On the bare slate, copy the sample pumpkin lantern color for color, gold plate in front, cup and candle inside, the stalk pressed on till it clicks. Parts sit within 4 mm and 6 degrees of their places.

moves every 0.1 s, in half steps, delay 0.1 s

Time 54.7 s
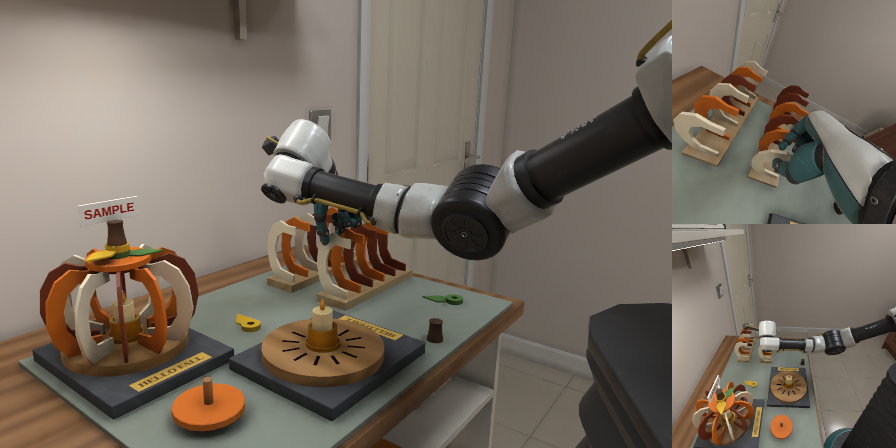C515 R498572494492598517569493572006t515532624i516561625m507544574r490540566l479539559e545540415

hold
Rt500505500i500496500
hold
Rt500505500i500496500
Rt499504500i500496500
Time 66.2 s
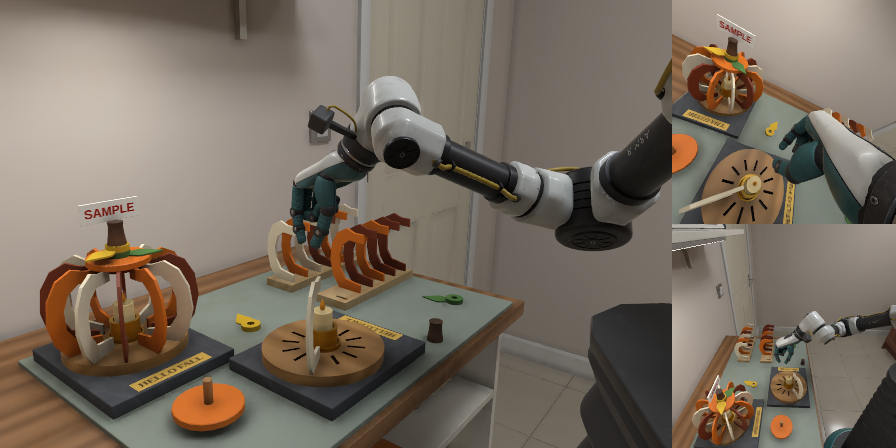C515 R490557441485598491435497576006t515532624i516562625m506544574r490540566l479540559e588543428

R504504565502542501500
R506502565502542501500
R508504564502544501500
R509502562502544501500
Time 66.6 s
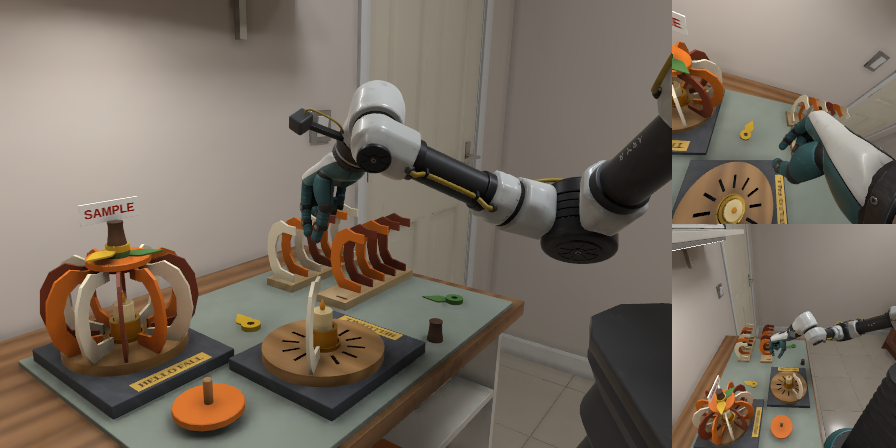C515 R491558454483598496459497591006t515532624i516562625m506544574r490540566l479540559e583546425

R509502562502544501500
R511502563503542499500
R511502561503542499500
R514502559503542499500
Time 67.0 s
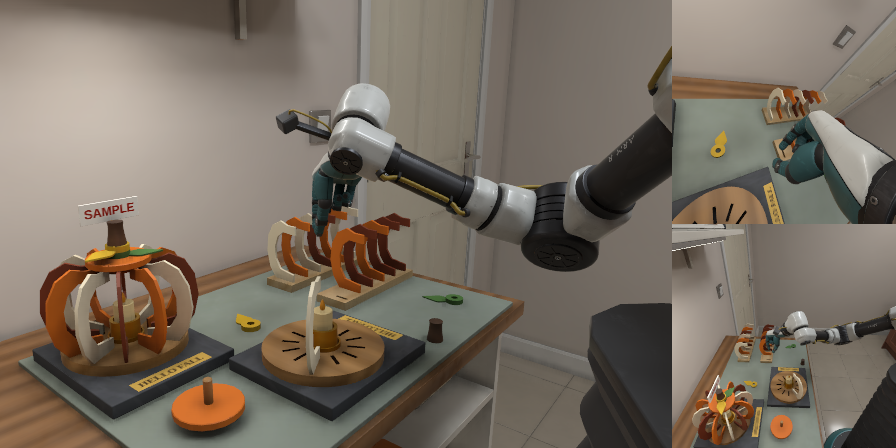C515 R493559467483598501487497599006t515532624i516562625m506544574r490540566l479540559e575547423

R513500557502542501500
R514502558502544501500
R514500558502544501500
R517500556503544499500
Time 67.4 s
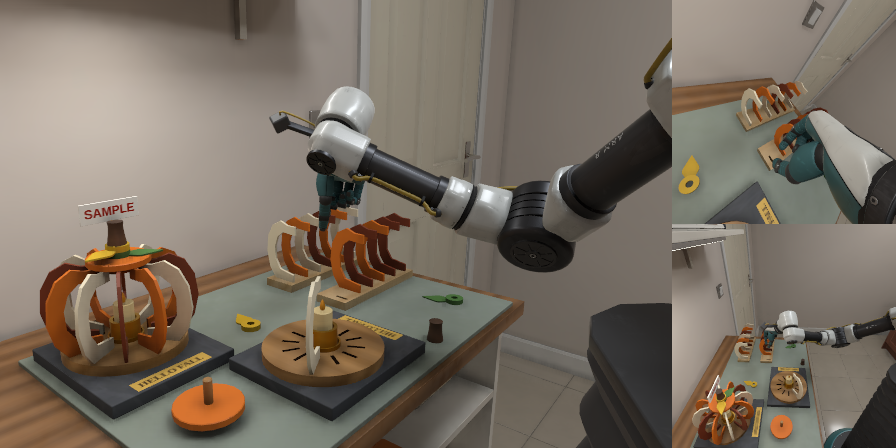C515 R495560479484598506516496599006t515532624i516562625m506544574r490540566l479540559e567547421

R518500554503544499500
R520500553504542499500
R521500551504542501500
R521498545502538501500
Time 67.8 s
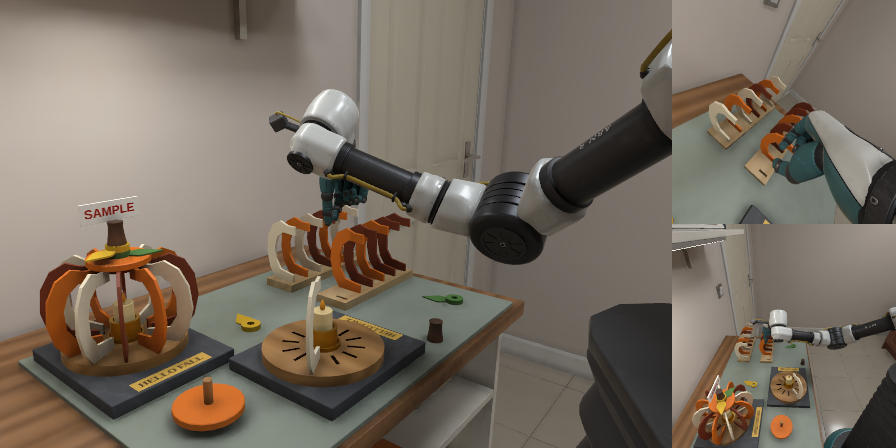C515 R499561491487598512543495590006t515532624i516562625m506544574r490540566l479540559e558543420

R520498536502534501500
R516496528503528499500
R514498522503522499500
R510496514502514501500
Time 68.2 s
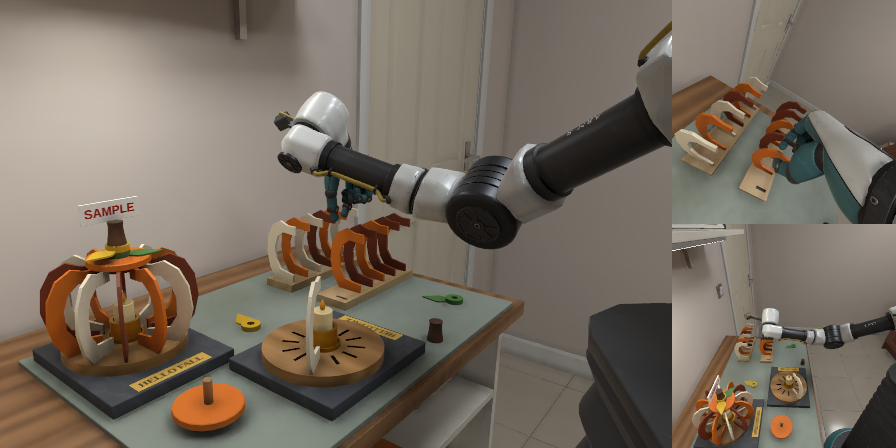C515 R502561499490598515563494577006t515532624i516562625m506544574r490540566l479540559e550538421

R508498507502510501500
R506496502
hold
hold
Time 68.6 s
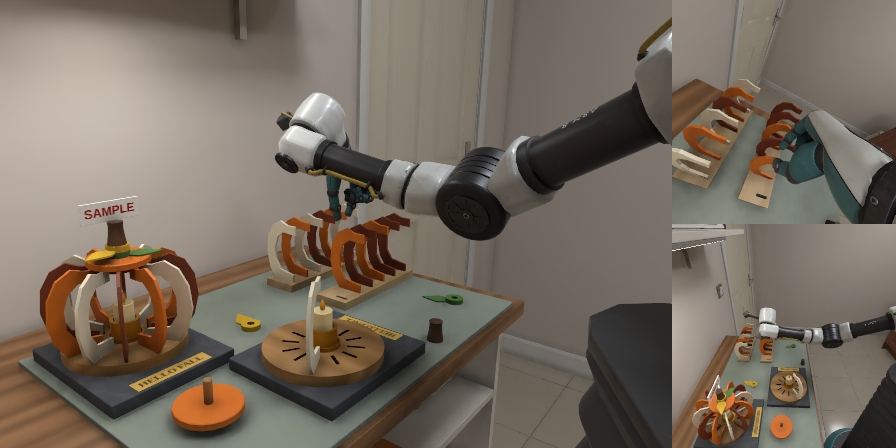C515 R503562502491598517569494572006t515532624i516562625m506544574r490540566l479540559e548535421

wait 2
R503496497
R505494497
hold
R505494497
hold
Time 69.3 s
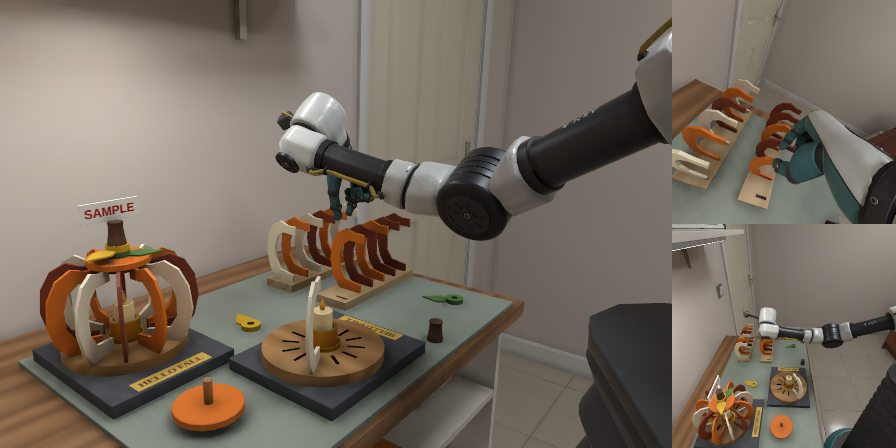C515 R504561502491598517569494572006t515532624i516562625m506544574r490540566l479540559e548535421

hold
R503504497
R506514496
R506528496498502499500
R505534497
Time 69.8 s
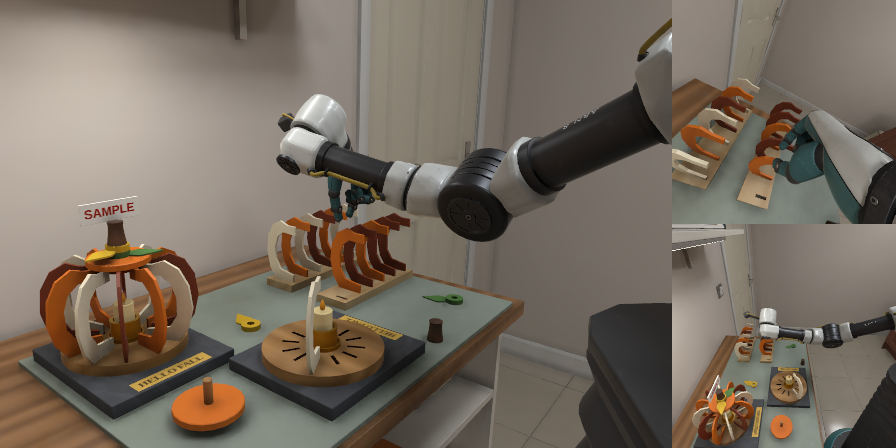C515 R504563502491598517569494572006t515532624i516562625m506544574r490540566l479540559e549536421

R503534497
R503528497
R501520496
R503510497
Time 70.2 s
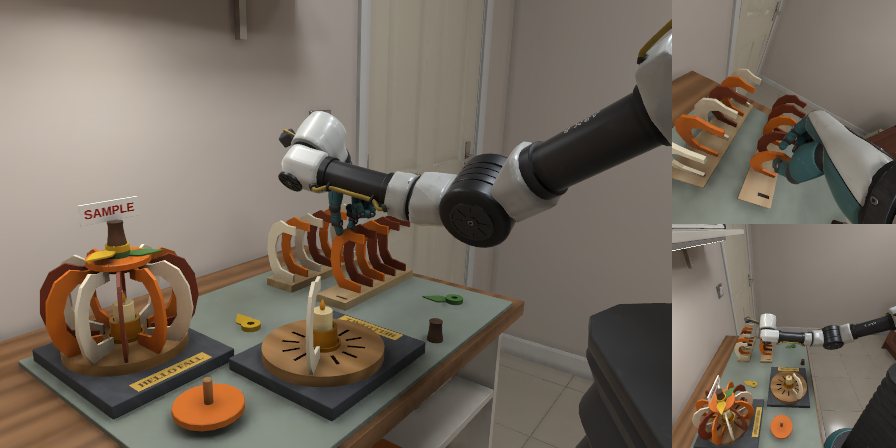C515 R505570501492598516569494572006t515532624i516562625m506544574r490540566l479540559e549538420

R503502497
R503498497
hold
Rt500505500i500496500
hold
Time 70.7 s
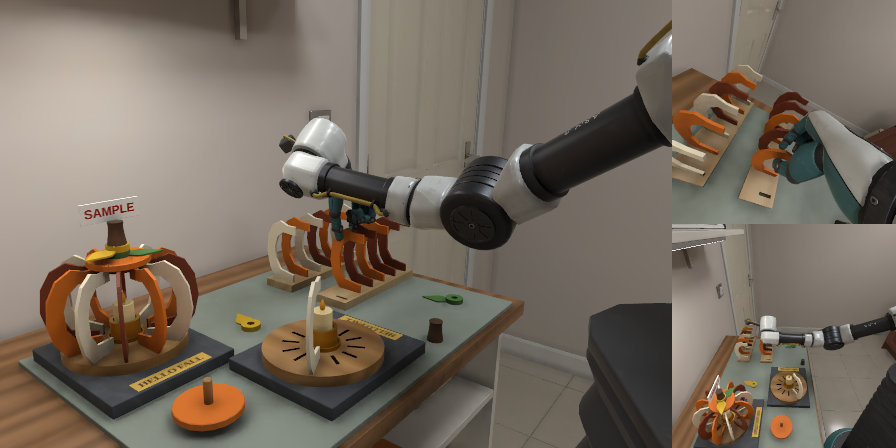C515 R505572501492598516569494572006t515532624i516562625m506544574r490540566l479540559e549538419

Ri500496500
Rt500504500i500495500
Rt500504500
Rt500504500i501495500
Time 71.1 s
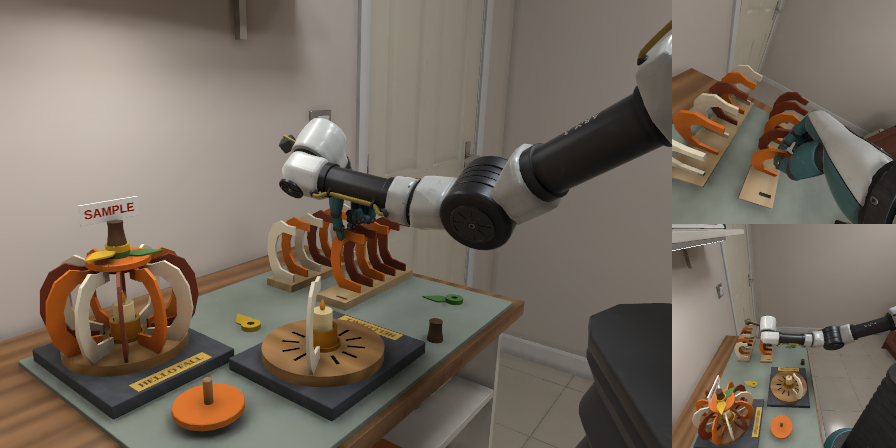C515 R505572501492598516569494572000t515537624i516558626m506544574r490540566l479540559e549538419

Rt500501500i500497500
Rt500504498i501494498m500500499r500500499l500500499
Rt501506497i501493497m500500497r500500497l500500497
Rt501509497i502492497
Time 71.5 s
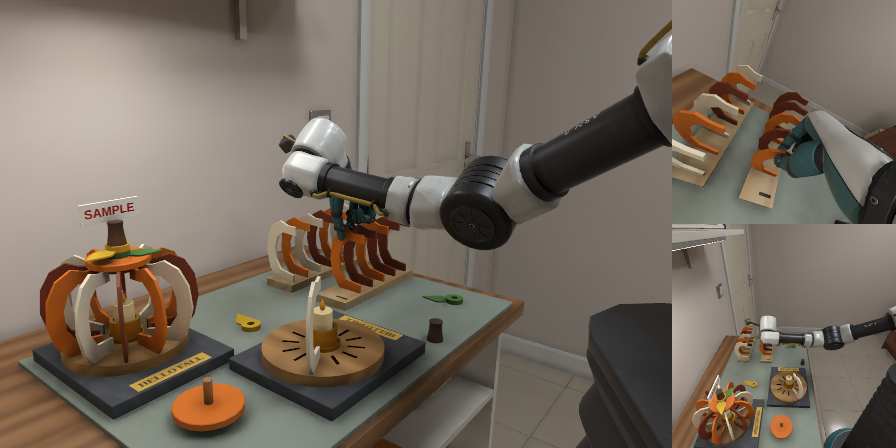C515 R505572501492598516569494572000t515538625i516555626m506544574r490540566l479540559e549538419

R501492498i501493498m500500497r500500497
R503486497m500500497r500500497l501500498
R503476497m500500497l501501498
R503468497t501507498m500500497r500500497l500501498
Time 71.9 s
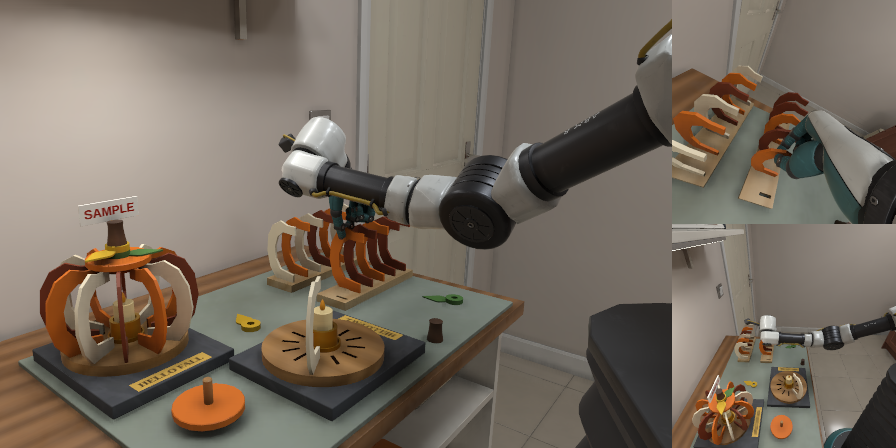C515 R504571501492598516569494572000t515539624i516555626m506544570r490540562l479540556e549538419

R498460493502496501500
R494454485500492500500m500500497r500501498l500501498
R487456470500486500500
R479466457500478500500
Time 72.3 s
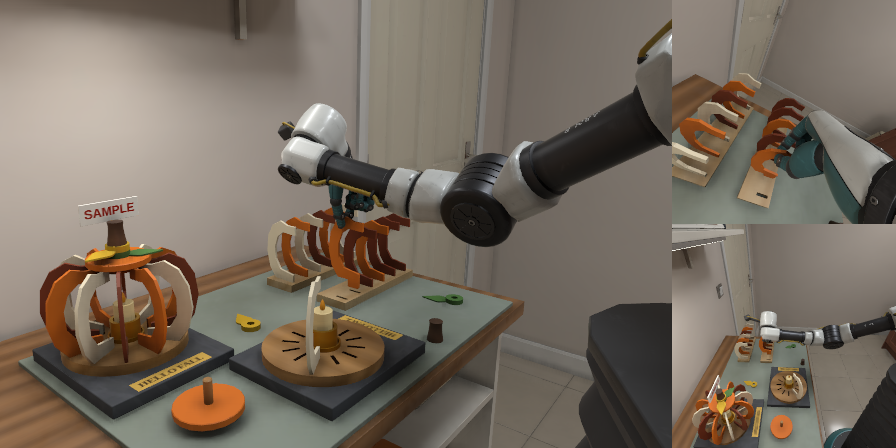C515 R504565501491598516568494573000t515539624i516554626m506544567r490540560l478541554e550537420

R471478442500470500500
R463482433500464500500
R462484426500460500500r500501499
R462488424500460500500
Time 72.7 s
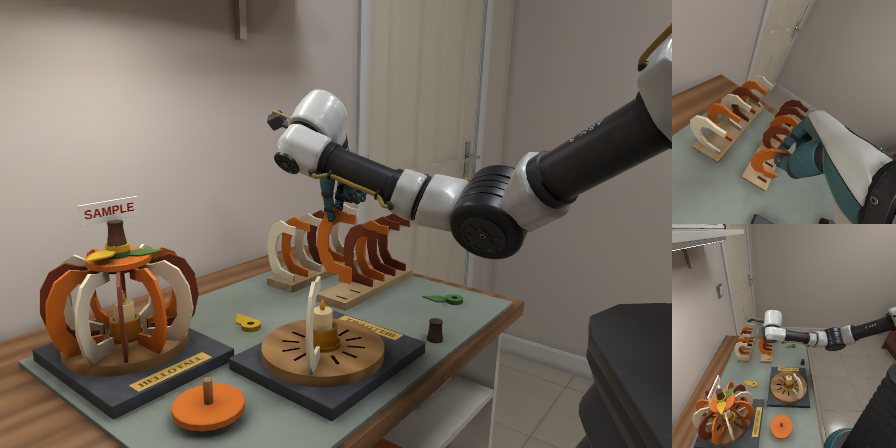C515 R498560491489598515553494584000t515539624i516554626m506544565r490541559l479541553e553542418

R465490421500458500500
R468490420500458500500
R469488418497458501500
R470488418497458501500
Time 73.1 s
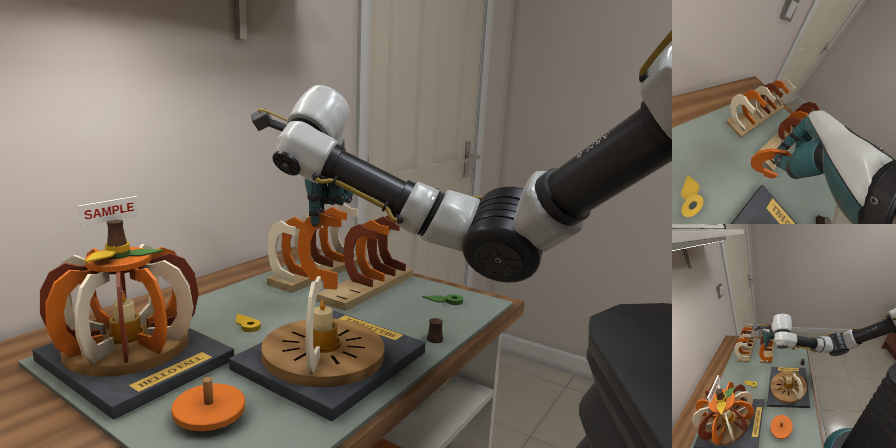C515 R491558476485598511528493596000t515539624i516554626m506544565r490542558l479541553e556548414

R472488419500458500500
R474490420500458500500
R475492418500458500500
R477492418500458500500
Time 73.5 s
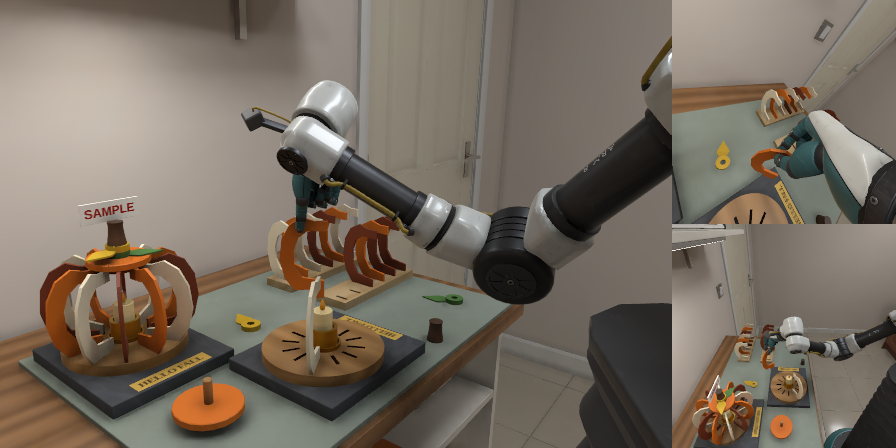C515 R485557461483598506501494600000t515539624i516554626m506544565r490542558l479541553e558554409

R477494416500458500500
R479494417497458501500
R481496418497458501500
R483498418499460502500
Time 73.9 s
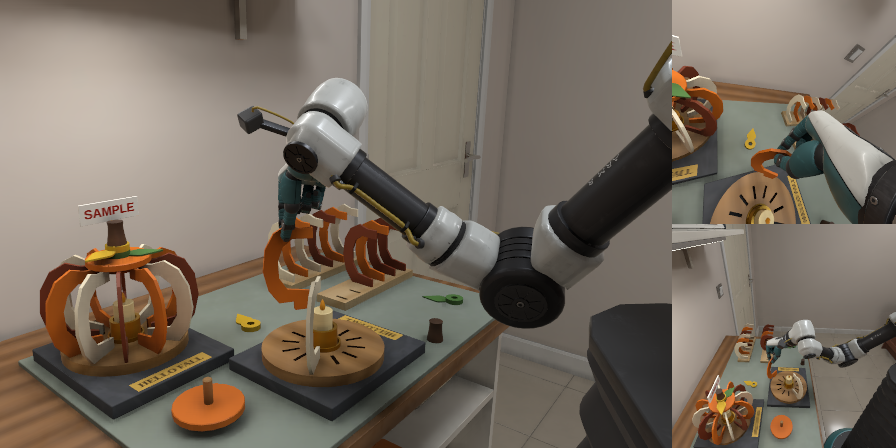C515 R480556445482598501473494596000t515539624i516554626m506544565r490542558l479541553e558558402

R486500417499458502500
R492504417500460500500
R503508423500462500500
R513510430500466500500
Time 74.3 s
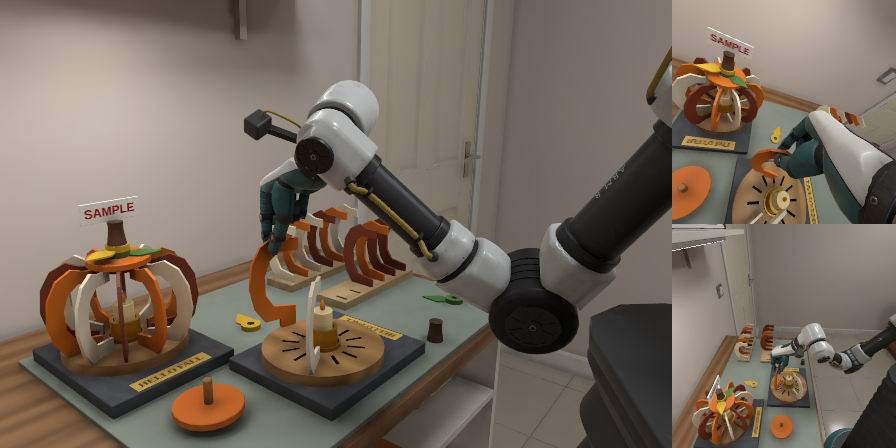C515 R477557429481598496448494585000t515539624i516554626m506544565r490542558l479541553e558563394

R521512444498470499500
R525512456498478499500
R525510468500484500500
R520508477500488500500
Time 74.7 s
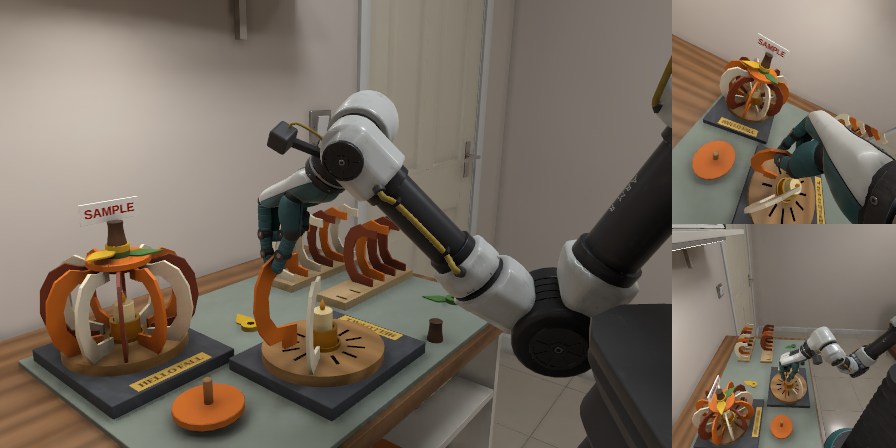C515 R480559418483598492432494573000t515539624i516554626m506544565r490542558l479541553e564567389

R511504487
R504500493
hold
hold
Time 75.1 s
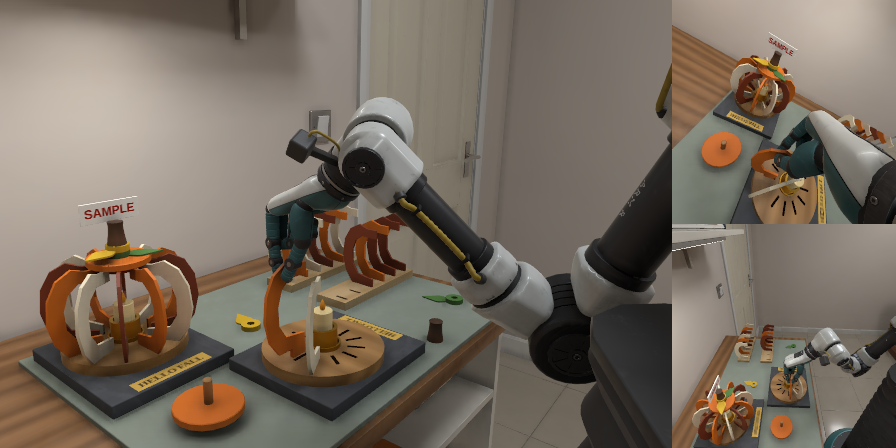C515 R483561415483598491428494569000t515539624i516554626m506544565r490542558l479541553e567568389

hold
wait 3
R498498499
hold
hold
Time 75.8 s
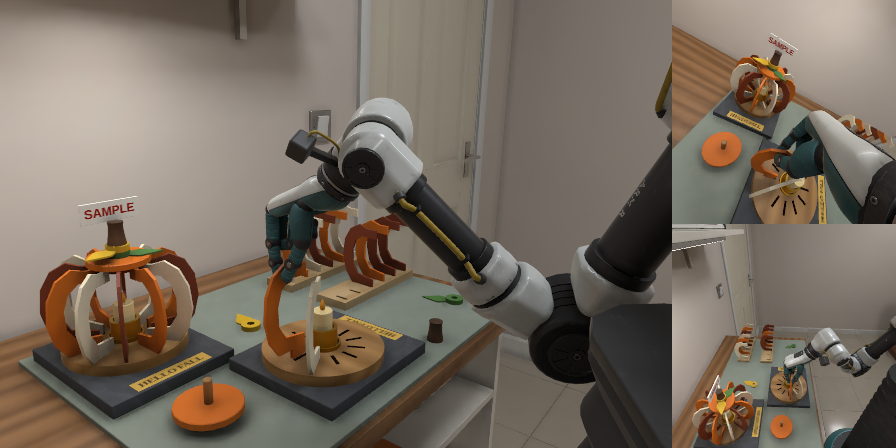C515 R483561415483598491428494569000t515539624i516554626m506544565r490542558l479541553e568568389

hold
R504496499502500501500
R506496502504502501500
R507498504
R505498504502502501500
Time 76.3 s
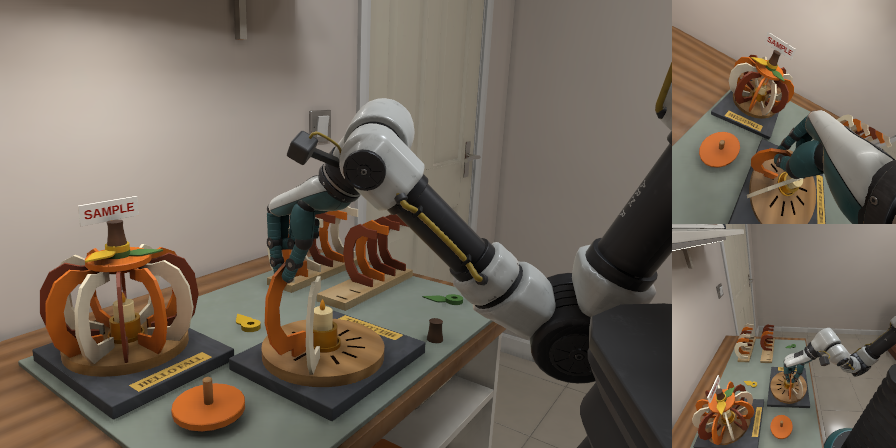C515 R483561416483598493429493570000t515539624i516554626m506544565r490542558l479541553e568568389

R504500501
hold
R501500498
hold
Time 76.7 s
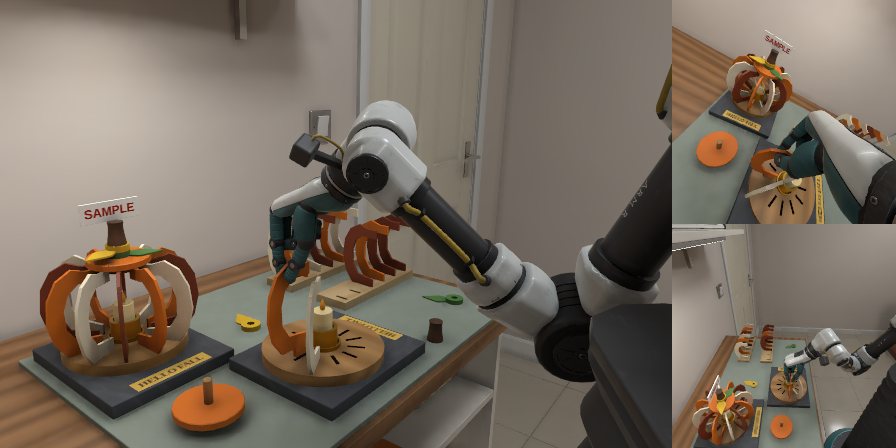C515 R484562417483598493429492570000t515539624i516554626m506544565r490542558l479541553e569568390

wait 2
R501500498
R501502498
R499504497
R499502497
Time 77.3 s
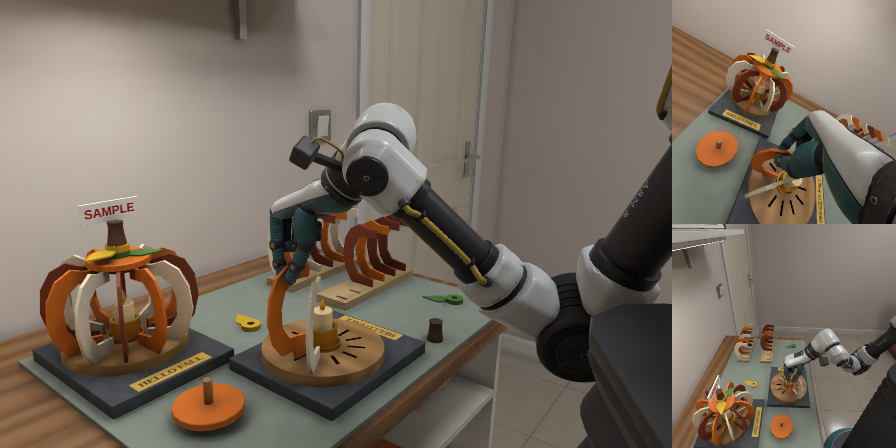C515 R484562417483598493429492570000t515539624i516554626m506544565r490542558l479541553e570568390

R499502496
R501502496
R501504498
R501504498
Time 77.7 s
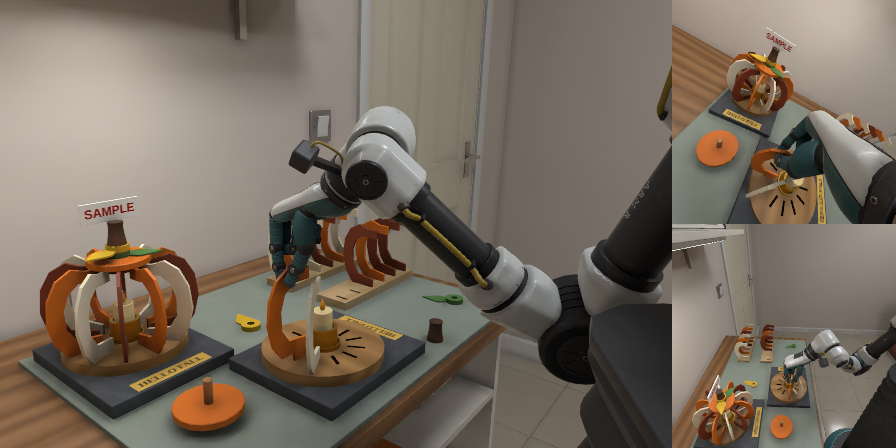C515 R484564417483598493429492570000t515539624i516554626m506544565r490542558l479541553e570568390

R501502498
hold
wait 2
R501500498
R501504498
